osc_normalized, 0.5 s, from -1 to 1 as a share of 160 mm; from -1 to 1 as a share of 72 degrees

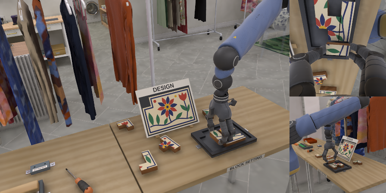R 563 -124 70, 0 0 -100, -94 35 0, 66, tips 0 -45 176, 15 44 178, -15 43 178. Base. Camera 103 671 764, 67 -57 -48, -67 -73 -8

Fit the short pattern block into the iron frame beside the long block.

[-0.009, -0.001, -0.096, 0.000, 0.000, 0.000, 0.33, 0.000, 0.000, 0.000, 0.000, 0.000, 0.000, 0.000, 0.000, 0.000, 0.000, 0.000, 0.000]
